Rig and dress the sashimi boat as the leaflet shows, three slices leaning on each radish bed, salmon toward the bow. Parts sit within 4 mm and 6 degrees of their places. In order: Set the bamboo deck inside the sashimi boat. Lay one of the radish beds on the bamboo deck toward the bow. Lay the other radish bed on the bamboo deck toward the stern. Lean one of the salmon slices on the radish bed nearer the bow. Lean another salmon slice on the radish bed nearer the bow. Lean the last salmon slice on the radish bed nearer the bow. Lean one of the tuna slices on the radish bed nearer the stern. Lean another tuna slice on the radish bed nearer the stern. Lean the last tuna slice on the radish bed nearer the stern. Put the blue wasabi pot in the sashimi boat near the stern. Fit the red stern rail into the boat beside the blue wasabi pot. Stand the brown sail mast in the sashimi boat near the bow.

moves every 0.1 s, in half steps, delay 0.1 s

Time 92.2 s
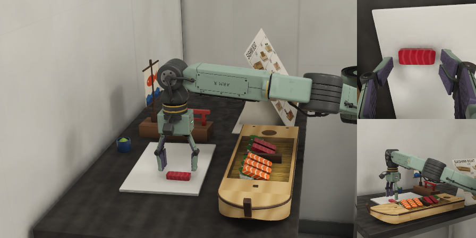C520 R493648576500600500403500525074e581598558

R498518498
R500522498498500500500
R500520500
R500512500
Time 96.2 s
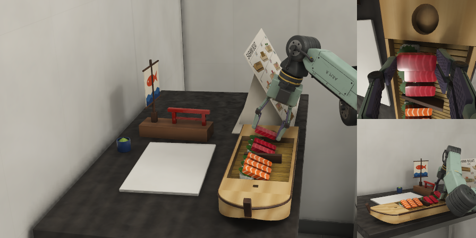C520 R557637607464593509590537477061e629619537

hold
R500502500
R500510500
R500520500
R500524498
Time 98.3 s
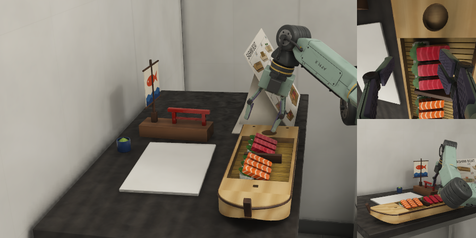C520 R550630608469594509589533468068e619612538

R382492530490532495500e387468540
R380498530490532495500
R382502528490532495500
R380502528488532497500
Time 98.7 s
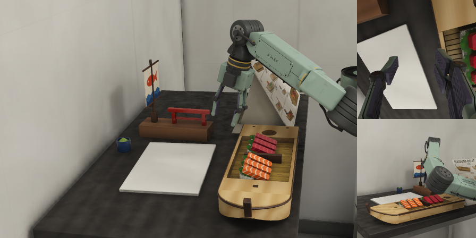C520 R525629615477597509581524446058e594605547

R380504531488530499500
R380506530488532499500
R380508528488532499500
R382510528488530501500
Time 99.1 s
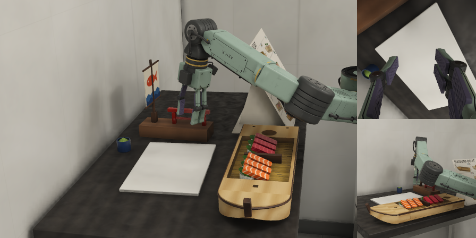C520 R498629622483598506565515426058e572602563

R380512531486532503500
R382518528486532503500
R384522528488530503500
R398530525488526503500
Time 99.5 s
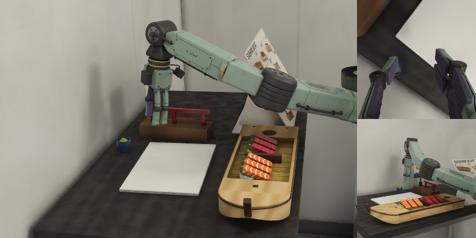C520 R472632628485599500546507412058e555602584

R409536520488524503500
R433540515492518505500
R453542509494512504500
R474534502
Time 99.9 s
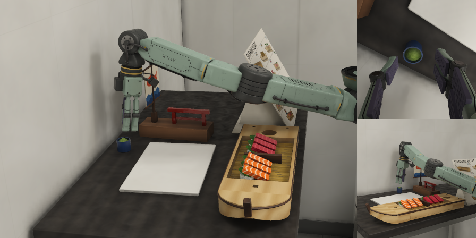C520 R454639633485599496530501405058e545605607

R490524501
R496512500
R498504500
R500502500
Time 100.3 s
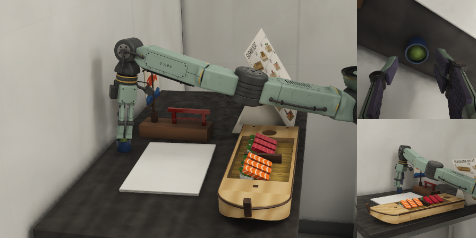C520 R450644634484599495528500404058e543607610

hold
R502502500
R504512500
R504522500
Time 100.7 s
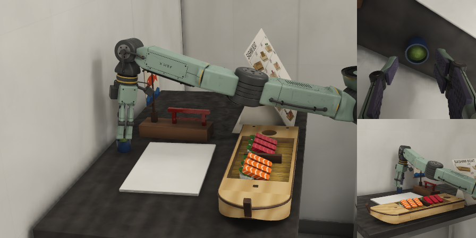C520 R450644634483598495528500404058e543607609

R504526500
R502524500500502500500
R500516498
R500508500500500500480
